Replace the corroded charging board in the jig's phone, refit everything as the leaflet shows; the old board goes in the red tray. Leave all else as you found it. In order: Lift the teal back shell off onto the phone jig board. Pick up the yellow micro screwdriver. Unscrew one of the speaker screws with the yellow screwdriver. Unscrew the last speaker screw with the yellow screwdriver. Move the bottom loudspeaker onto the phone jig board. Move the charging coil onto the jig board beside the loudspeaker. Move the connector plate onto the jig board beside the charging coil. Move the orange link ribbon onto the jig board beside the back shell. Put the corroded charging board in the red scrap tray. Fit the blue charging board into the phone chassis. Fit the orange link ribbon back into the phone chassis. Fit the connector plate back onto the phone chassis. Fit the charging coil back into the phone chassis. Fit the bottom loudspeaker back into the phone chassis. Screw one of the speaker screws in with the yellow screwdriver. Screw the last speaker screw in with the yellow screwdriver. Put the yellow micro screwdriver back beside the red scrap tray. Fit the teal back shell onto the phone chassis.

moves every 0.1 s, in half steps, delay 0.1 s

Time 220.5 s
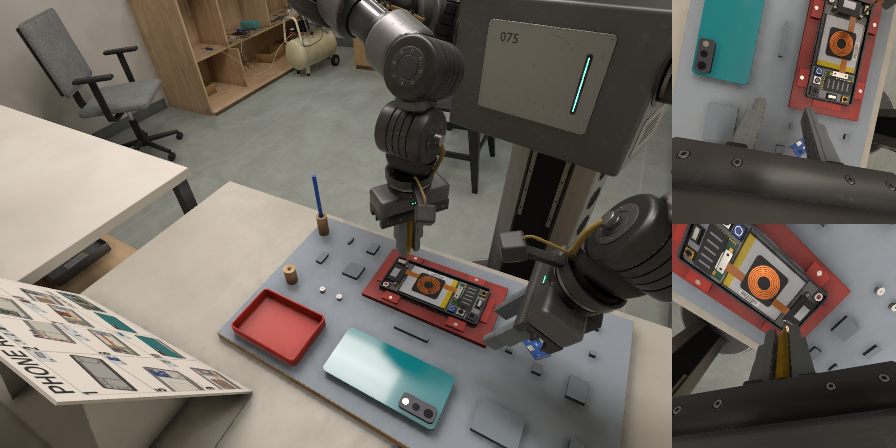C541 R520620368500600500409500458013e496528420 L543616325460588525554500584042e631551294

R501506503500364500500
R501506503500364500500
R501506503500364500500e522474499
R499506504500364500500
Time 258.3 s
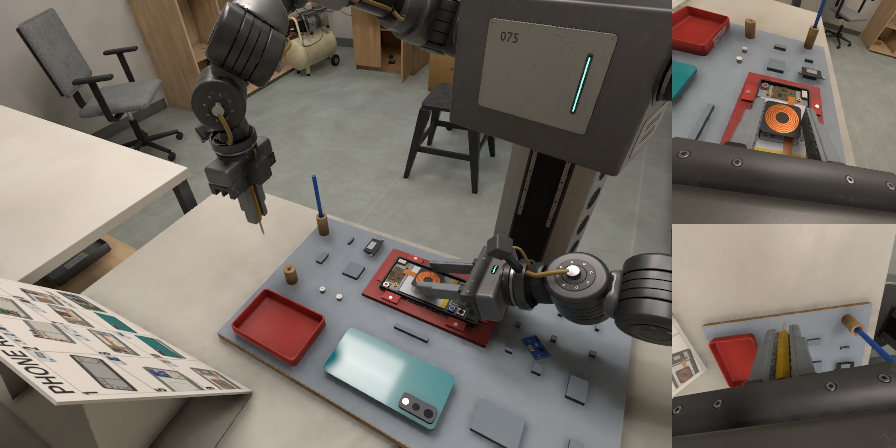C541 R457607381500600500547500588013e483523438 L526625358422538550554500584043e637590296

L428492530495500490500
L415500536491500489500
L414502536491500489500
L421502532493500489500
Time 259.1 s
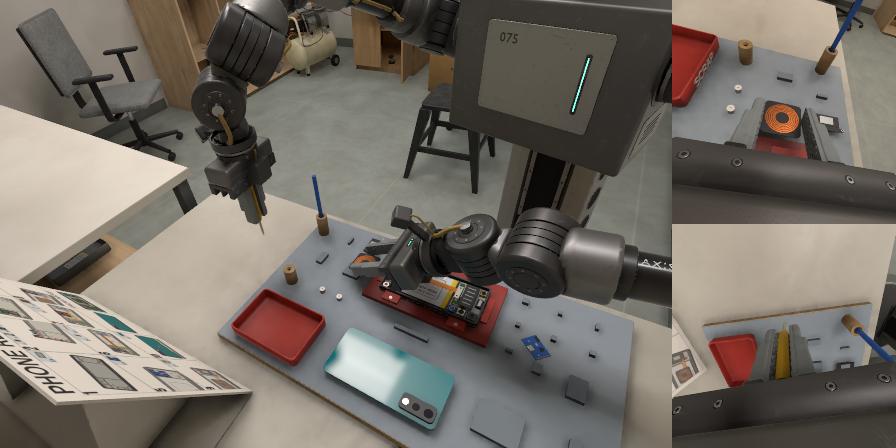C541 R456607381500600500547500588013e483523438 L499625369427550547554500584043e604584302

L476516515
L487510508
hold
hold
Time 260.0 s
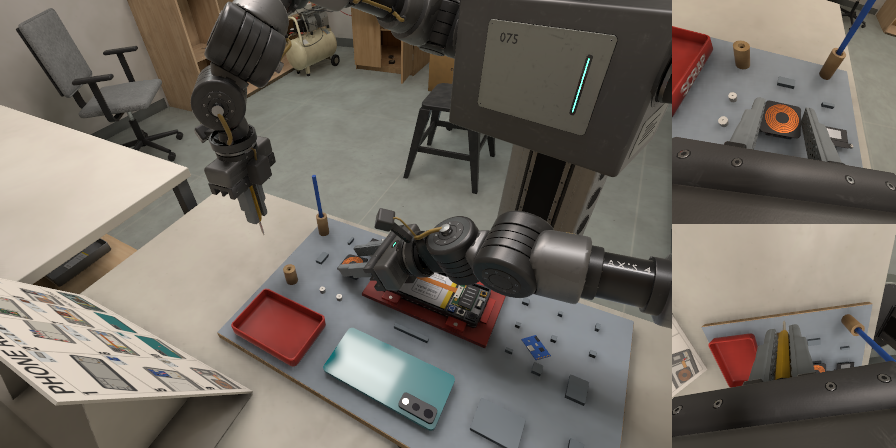C541 R456607381500600500547500588013e483523438 L495629371427550547554500584043e598587305

L502518501
L502512501
L500504500500500500510
L500504500500500500505
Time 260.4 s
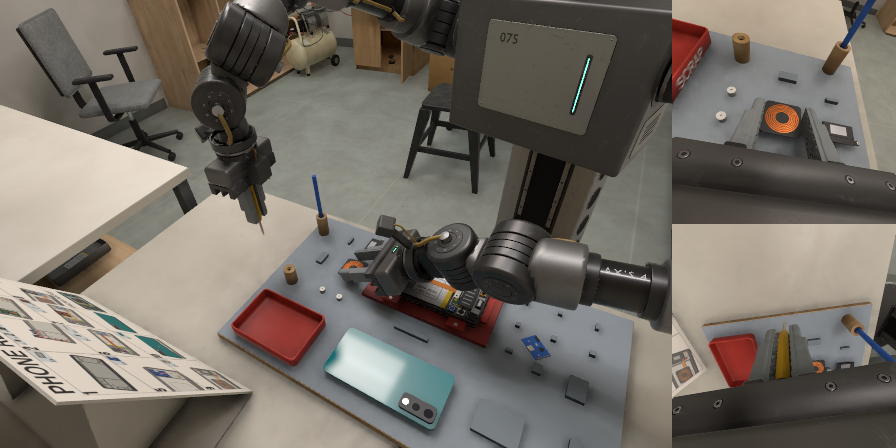C541 R457607381500600500547500588013e483523438 L495631371427550547554500584043e599589305

hold
hold
L500496500
L502480501498500499500
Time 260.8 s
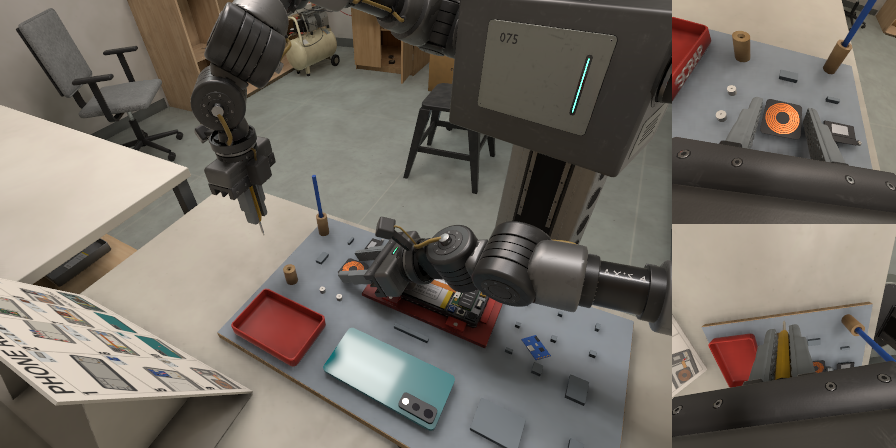C541 R456607381500600500547500588013e483524438 L495632371427550547554500584048e599590305

L507462498498500499483
L527458488499500497500
L553468476
L580480464498500495500
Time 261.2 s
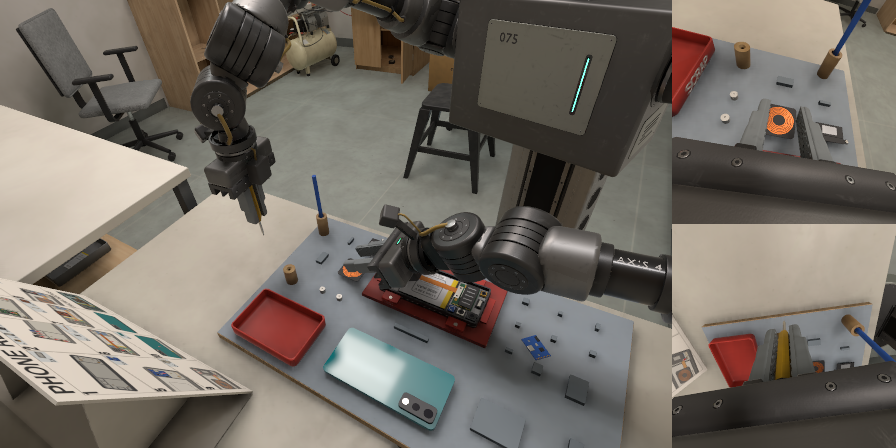C541 R456607382500600500547500588013e483523438 L498626370427551546554500584031e600586304

L595490459498502495500
L602496457496502494500
L602498457496502494500e599476471
L599496460498500495500e596476478
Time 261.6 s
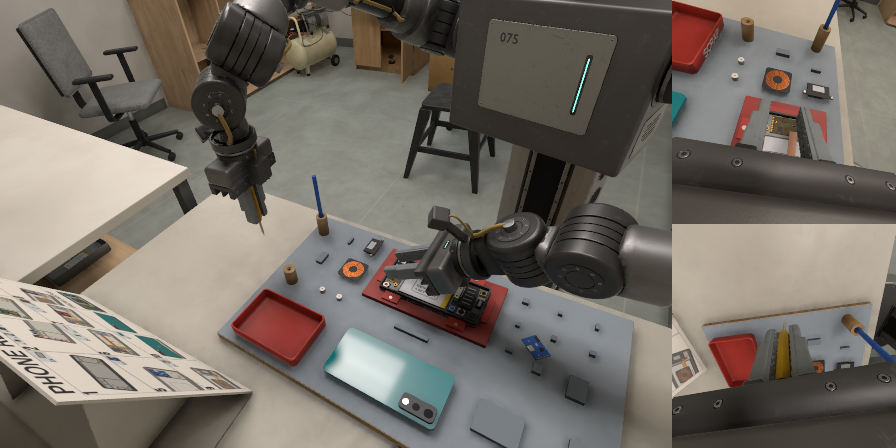C541 R457607381500600500547500588013e483523438 L516624362429554545554500584031e615582297

L592498462498500495500e595476482
L579502468498502495500
L562504473
L545510482
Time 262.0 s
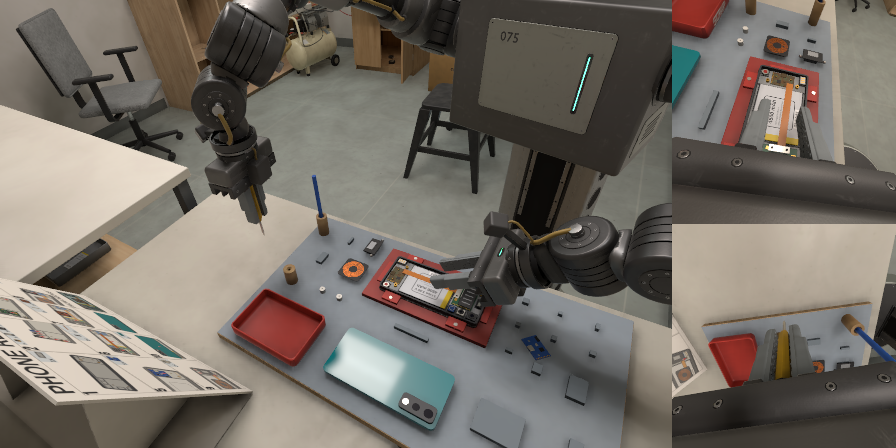C541 R457607381500600500547500588013e483523438 L533623355431557544554501584031e633578294

L529512489
L517508495
hold
hold
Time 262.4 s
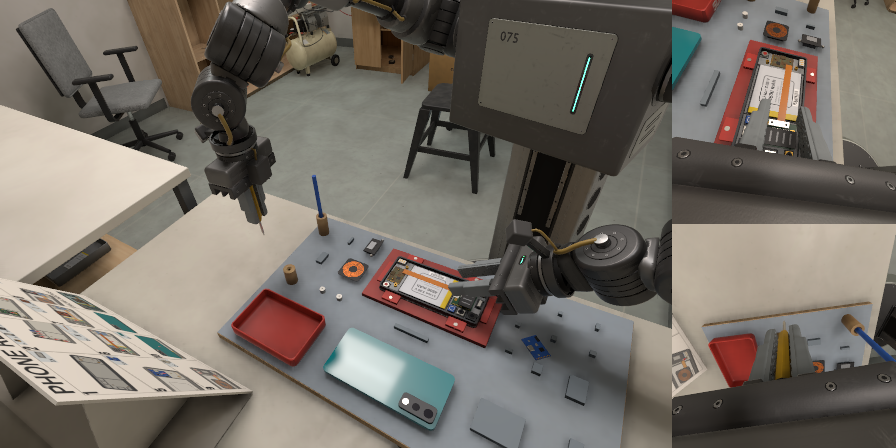C541 R457607381500600500547500588013e483523438 L538625353431557545555500584031e641578293

hold
L500512500
L501524498500498500500
L501526498
L500520500
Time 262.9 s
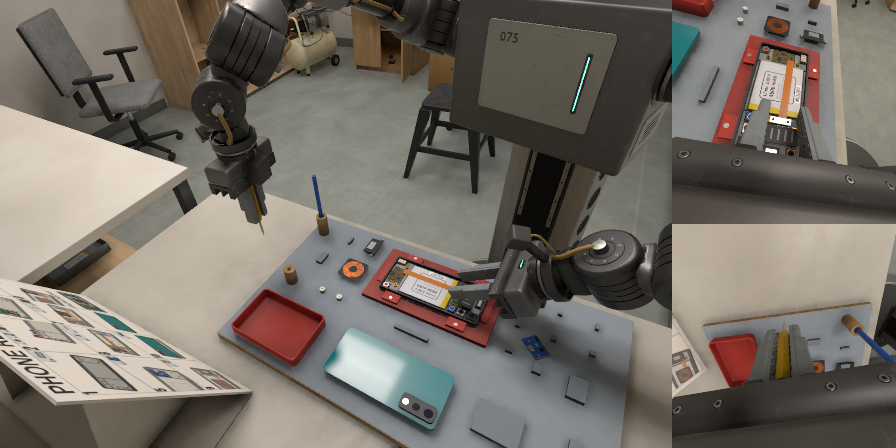C541 R457607381500600500547500588013e483523438 L538628353431557544554500584031e641579294

L498510499
hold
L500500500
hold
L500500500501500498487
L500500500
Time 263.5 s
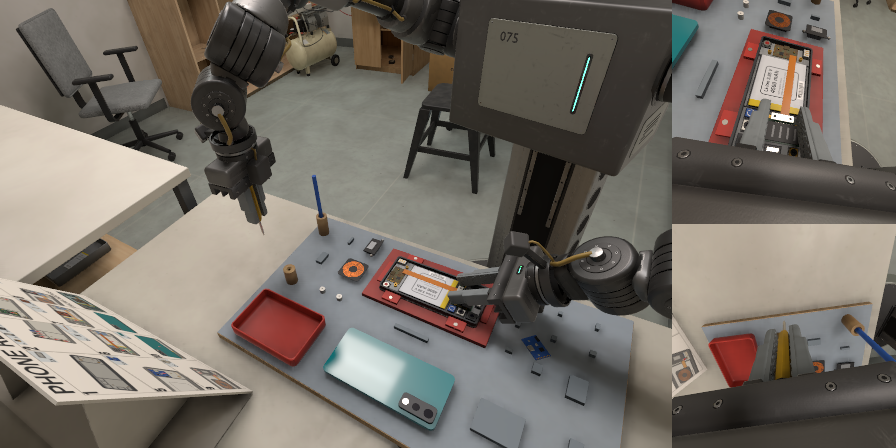C541 R457607381500600500547500588013e483523438 L538630353431557544554500584031e641581294

hold
hold
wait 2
L500498500
L500494500499500502490
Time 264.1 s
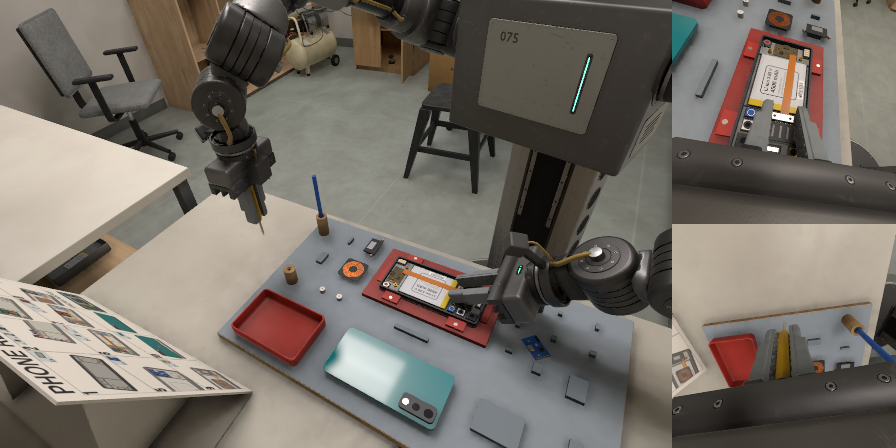C541 R457607381500600500547500588013e483523438 L538630353431558544554499584025e641581294

L500492500
L500492500
L494488506
L481482517
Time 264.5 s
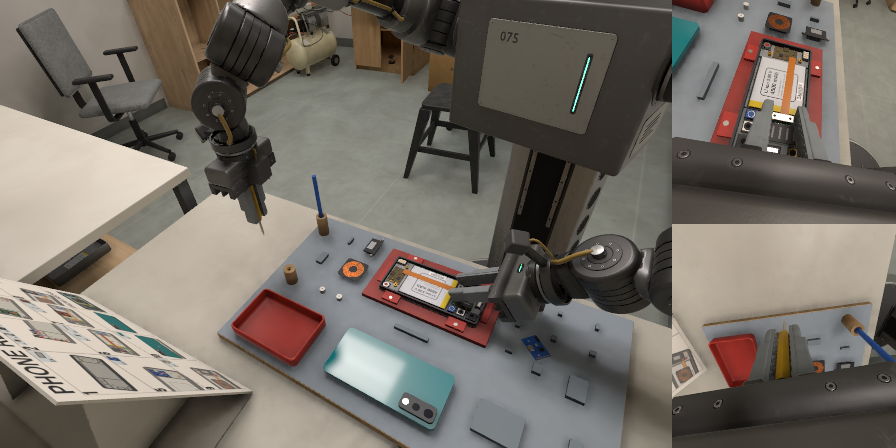C541 R457607381500600500547500588013e483523438 L538629353431557544554500584025e641580294

L462482536
L444490551
L432498561e401502510
L427498564
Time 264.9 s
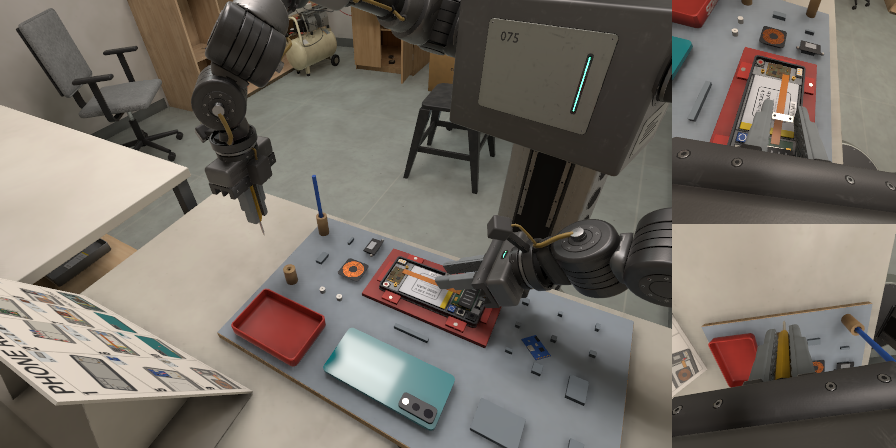C541 R457607381500600500547500588013e483523438 L532626358431557544554500584025e632580294

L426498565
L426498565
L428500566
L426500565
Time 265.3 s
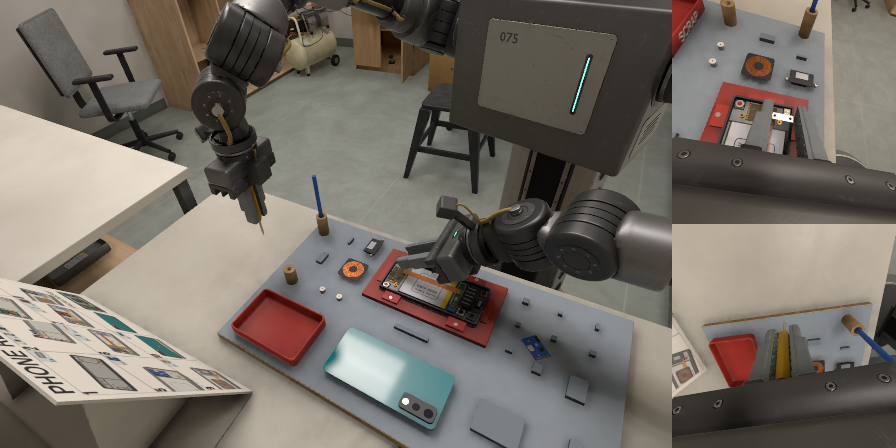C541 R456607381500600500547500588013e483523438 L517626371431557545554500584025e612581298

L430500562
L433500559
L441504554
L451510544e440502538
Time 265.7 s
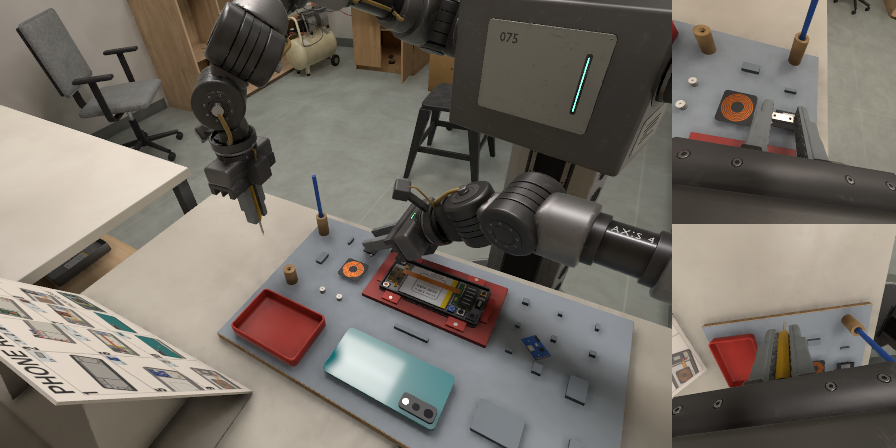C541 R456607381500600500547500588013e483523438 L504626383431557545554500584025e594583306

L463516534
L472516524
L484514516500500500500
hold
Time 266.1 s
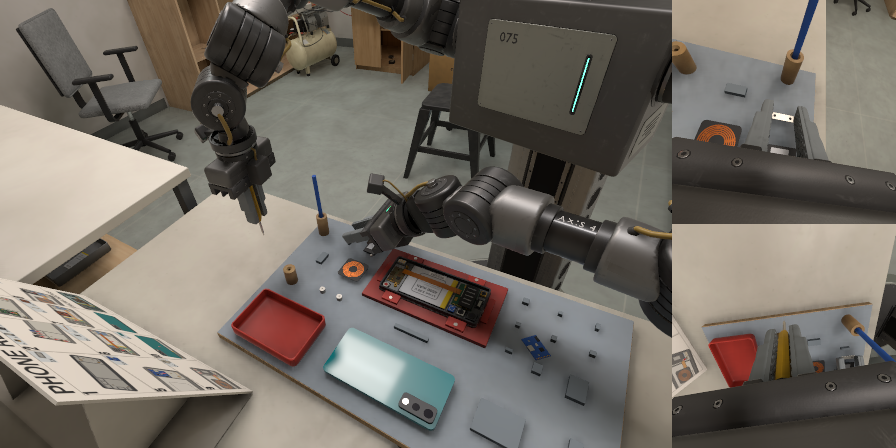C541 R456607382500600500547500588013e483523438 L496629390431557544554500584025e585584312

hold
L500500500
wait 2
L500504500
L500510500
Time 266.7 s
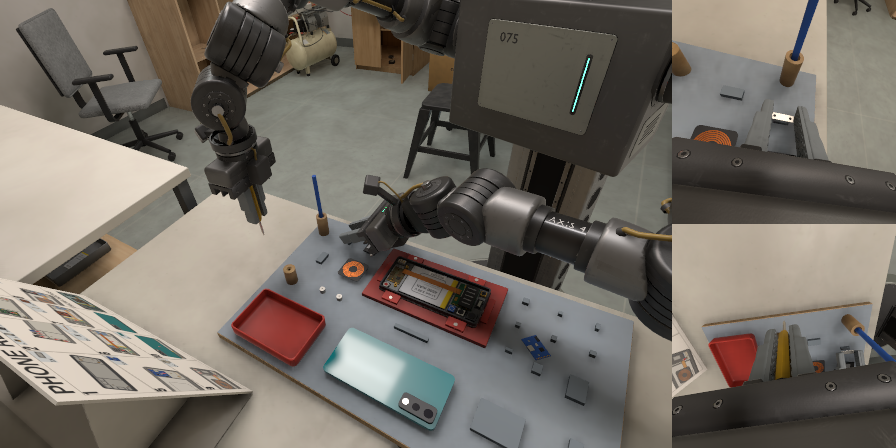C541 R456607381500600500547500588013e483523438 L495630391431557544554500584025e584585313

L500514500500502500500
L502512501
L502508501
L502504501500500500510
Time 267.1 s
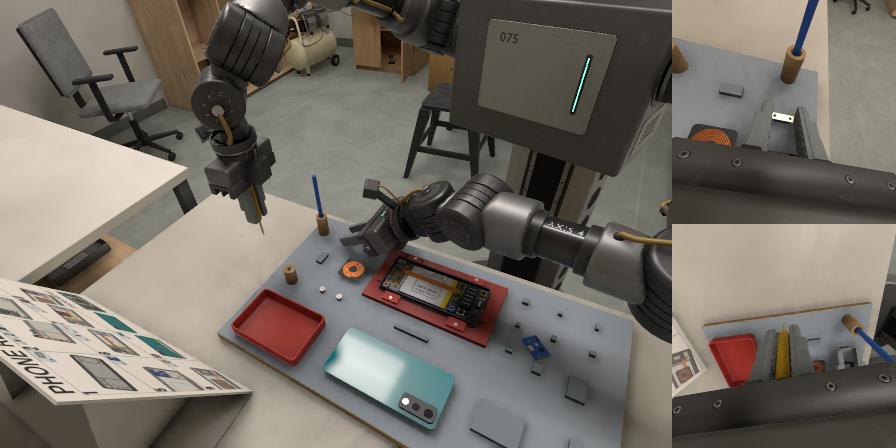C541 R456607381500600500547500588013e483523438 L495632391432557545555500584025e584586313

L500500500500500500506
hold
hold
L500496500
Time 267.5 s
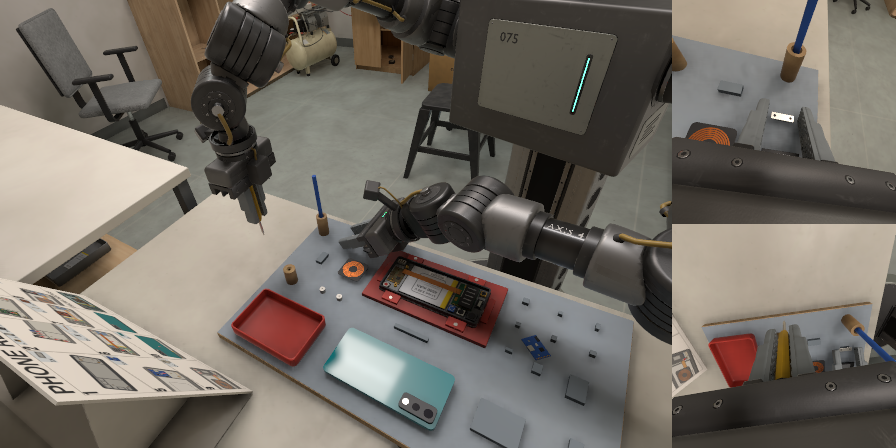C541 R457607381500600500547500588013e483523438 L495632391432557545555500584031e584587313

L502480501
L505462498500500500485
L521458482499500497500
L540466463
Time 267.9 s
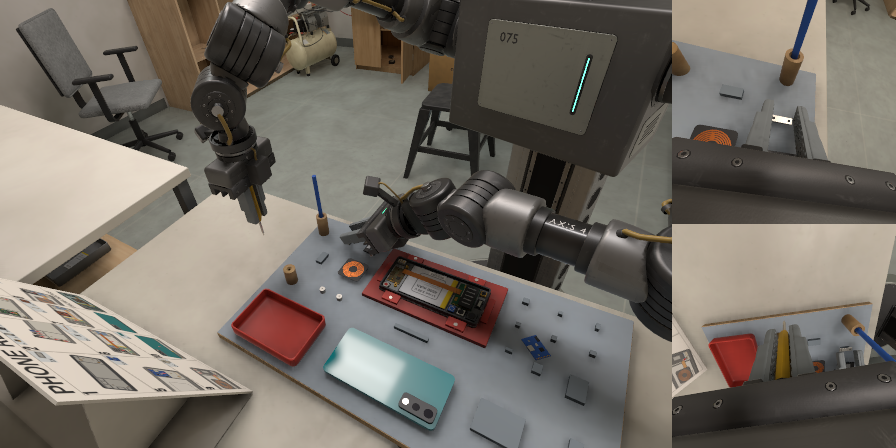C541 R456607381500600500547500588013e483523438 L495629391432557545555500584017e584584313

L563480446499500497500
L578490434497500497500
L584496428498500495500
L585498426498500495500
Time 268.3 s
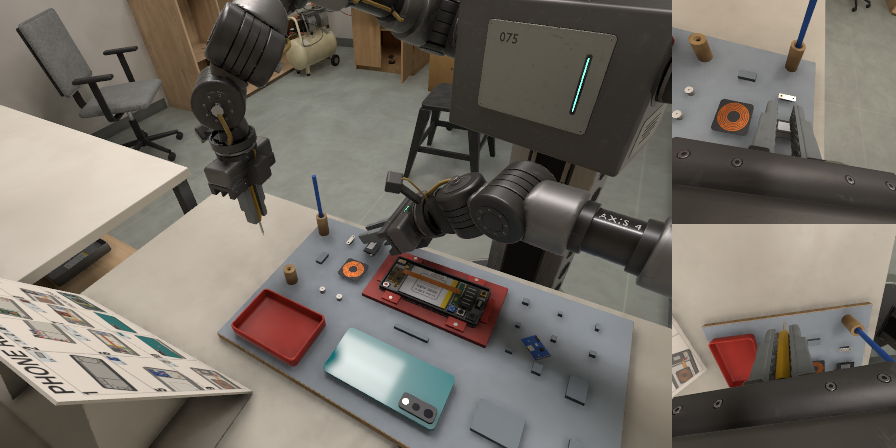C541 R456607381500600500547500588013e483523438 L505624382432559544555500584016e595579305

L584500428498500495500e602480457
L584498428498500495500
L581498431498500495500
L575498435498500495500
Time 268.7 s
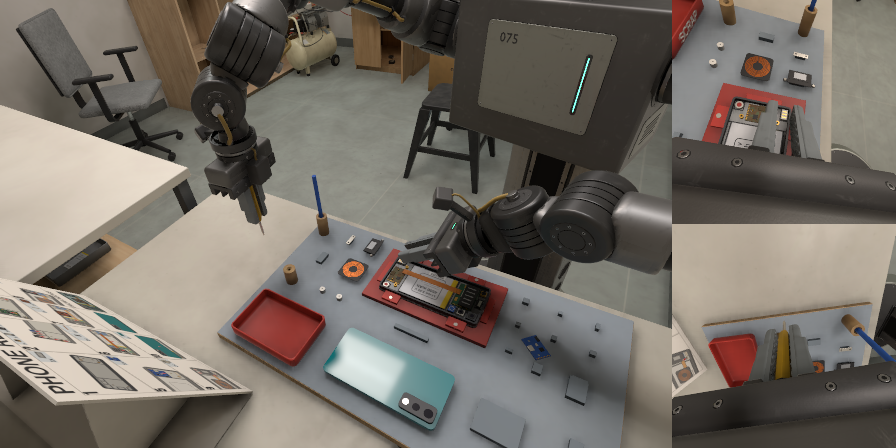C541 R456607381500600500547500588013e483523438 L522624368434562543554500584016e614576297

L563502446
L551504456499500497500
L536510470
L524512479
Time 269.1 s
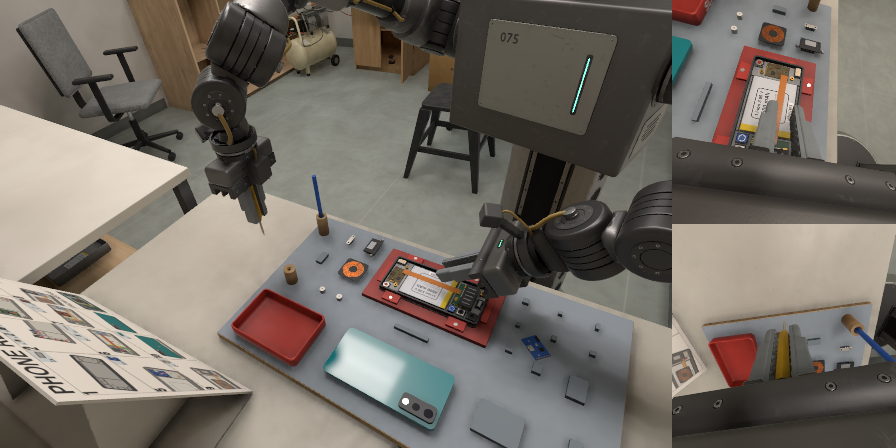C541 R457607381500600500547500588013e483523438 L534624357435564542554500584016e631574293

L512510489
hold
hold
hold
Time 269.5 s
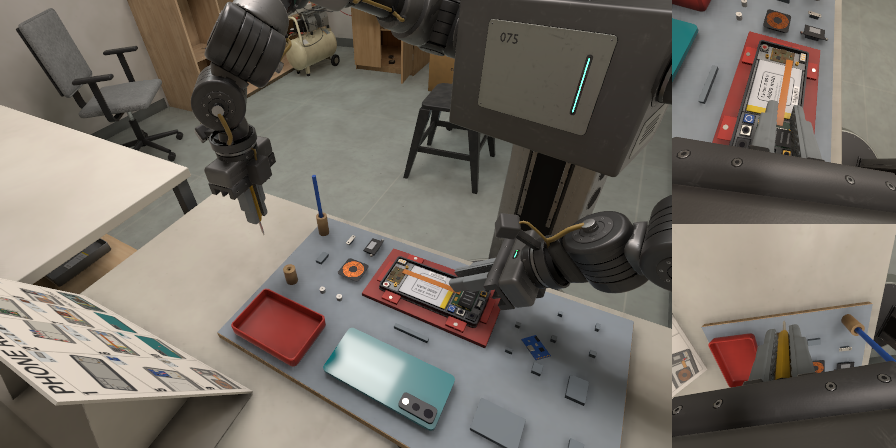C541 R457607381500600500547500588013e483523438 L538625354436564542554500584016e636575293

L500510500
L500522500498502499500
L500526500
L498520499
hold
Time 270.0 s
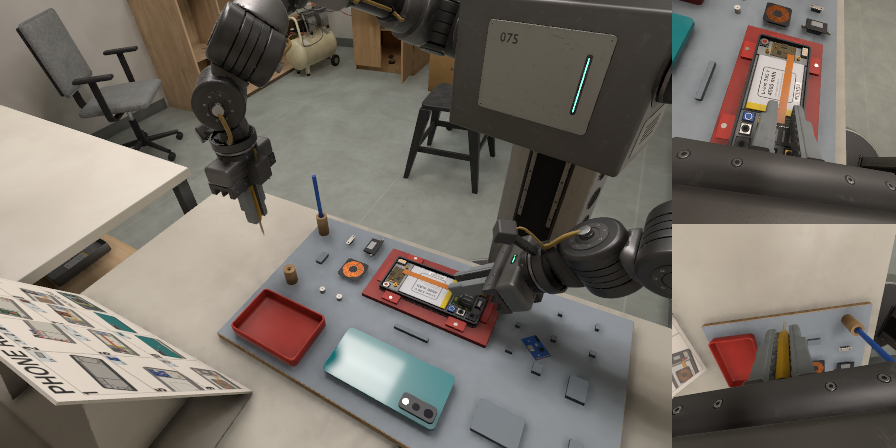C541 R457607381500600500547500588013e483523438 L538629354436565542555500584016e635577293

hold
hold
L502500501500498500484
hold
hold
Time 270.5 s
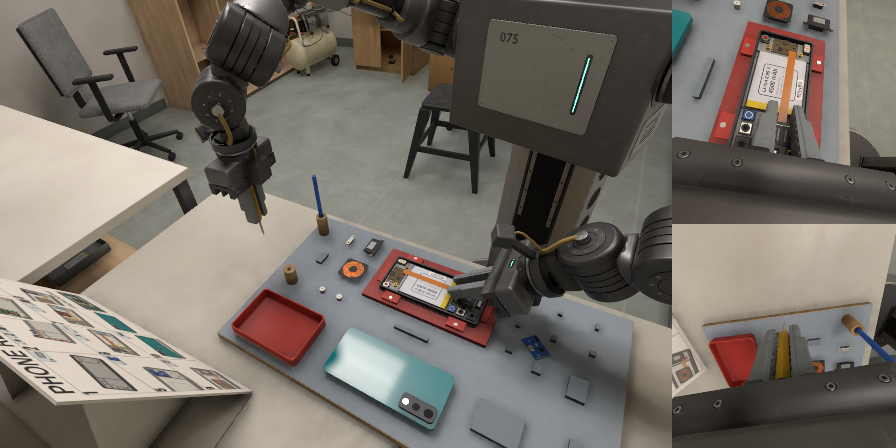C541 R457607381500600500547500588013e483523438 L537630354436565541555500584016e635578293

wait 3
L500498500
L500496500
L499492502
L499490502
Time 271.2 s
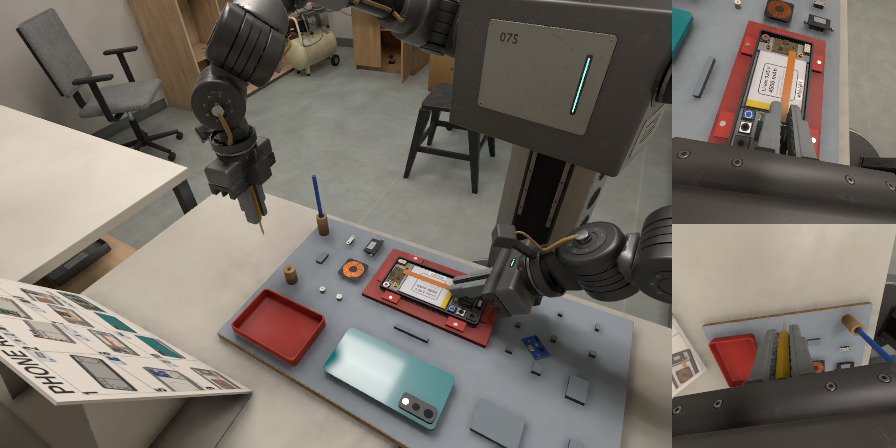C541 R457607381500600500547500588013e483523438 L537630354436565541554500584009e635578293

L499488497e501486498
L496482492e501482498
L488480475e501480498
L475486451e501486498
